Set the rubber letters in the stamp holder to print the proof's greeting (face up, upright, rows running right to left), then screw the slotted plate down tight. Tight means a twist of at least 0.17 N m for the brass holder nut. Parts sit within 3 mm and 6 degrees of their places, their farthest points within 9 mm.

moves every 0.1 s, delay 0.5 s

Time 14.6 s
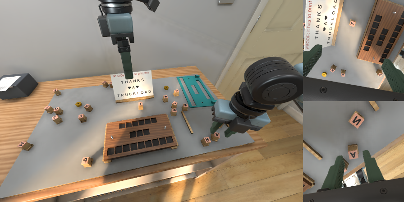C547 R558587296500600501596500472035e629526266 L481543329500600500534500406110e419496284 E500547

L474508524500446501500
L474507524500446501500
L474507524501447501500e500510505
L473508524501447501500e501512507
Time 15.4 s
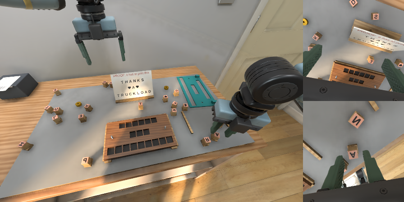C547 R558587296500600501596500472035e629526266 L458549350500600499593500536110e416500286 E500547

L493503507500485500500
L497502502
hold
hold
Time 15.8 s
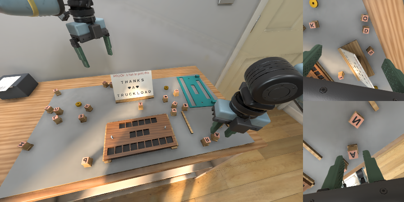C547 R558587296500600501596500472035e629526266 L447553360500600500541500591110e417505289 E500547

hold
R500506500500502500500 L499506502500502500460
R499511500499504500500 L497515506500505500460
R499514500499504500500 L493534512500510500460
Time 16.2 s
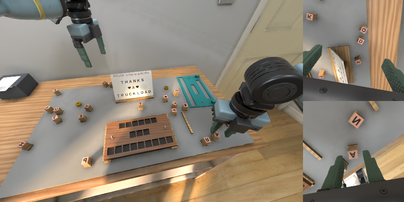C547 R558587296500600501596500472035e629526266 L443554363500600500516500599110e419507290 E500547

R499514501 L490550517501515500460
R500512501 L490559516501515500460
R500508500 L492557513500512500467
L496540507
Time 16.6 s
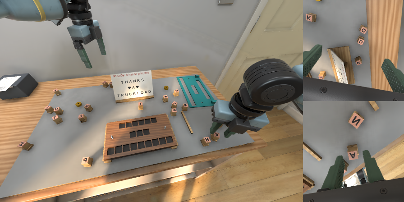C547 R558589296500600501595500470035e629526266 L442556364500600500518500598103e419508291 E500547

R500500500500500500465 L499522502500502500500
L499507500
R500500500 L499502500
hold
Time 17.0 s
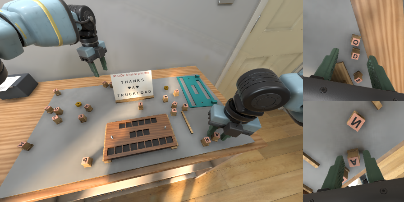C547 R558594296500600500595500467035e629529267 L439578370500600500537500593046e420519295 E500547

R500499500
R500492500 L501500500
R500483500
R498475500500497500500e499487498
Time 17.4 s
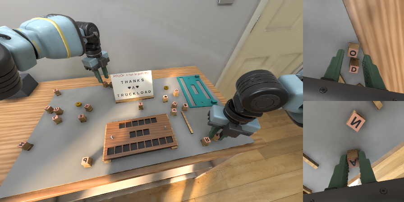C547 R558594296500600500595500467018e629529267 L438586371500600500540500591034e420526296 E500547

R495472500500492500500e497485500
R486477500500479500500e490486508
R478487501500466500500
R471494502500455500500
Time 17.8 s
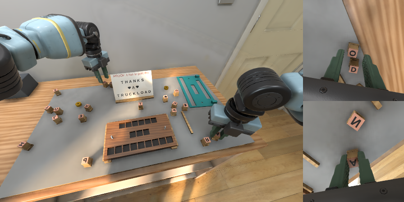C547 R558592296500600500595500467017e629529267 L438586371500600500540500592034e420526296 E500547

R467498502500450500500
R466500501500448500500e472497525
R466501501501447500500e472497523
R466500502501447500500e472500522
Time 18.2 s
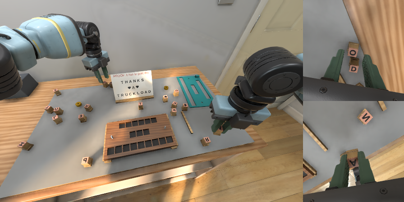C547 R554582296500600500599500489017e627523268 L438586371500600500540500592034e420526297 E500547

R466500502500447500500e471501521
R466500502500447500500e469503520
R466500501500446500500e470503518
R466500501500447500500e469506517
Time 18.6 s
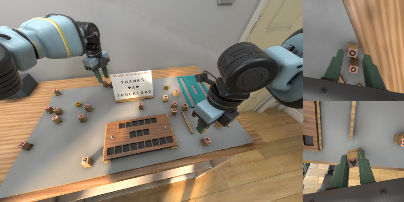C547 R540581297500600500581500558017e616522278 L438586371500600500540500592034e420526296 E500547

R466500502500447501500e468506515
R465500502500446501500e469504513
R466500502501447500500
R466500501501447500500
